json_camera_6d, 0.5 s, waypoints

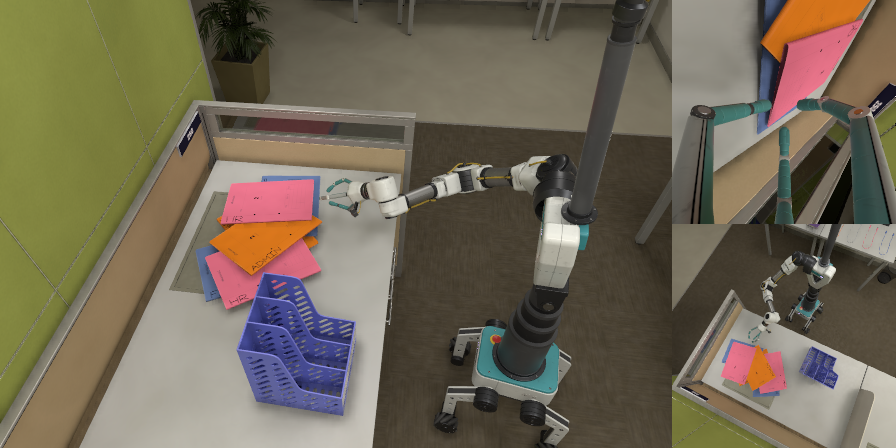R -32 -102 1915, -67 6 74, -50 -77 -39, 40, tips 0 -26 199, 23 13 200, -22 13 200. Base. Camera 1452, -4 -67 -74
{"arm": {"position": [-0.032, -0.102, 1.915], "rotation": [-0.545, 0.633, -0.550, -0.501, -0.771, -0.392], "gripper": 0.040, "thumb": [0.000, -0.026, 0.199], "index": [0.023, 0.013, 0.200], "middle": [-0.022, 0.013, 0.200]}, "base": [0.000, 0.000, 0.000]}

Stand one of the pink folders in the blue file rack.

{"arm": {"position": [-0.031, -0.103, 1.914], "rotation": [-0.545, 0.633, -0.550, -0.500, -0.772, -0.392], "gripper": 0.039, "thumb": [0.000, -0.026, 0.200], "index": [0.022, 0.014, 0.200], "middle": [-0.023, 0.014, 0.200]}, "base": [0.041, 0.006, -0.005]}
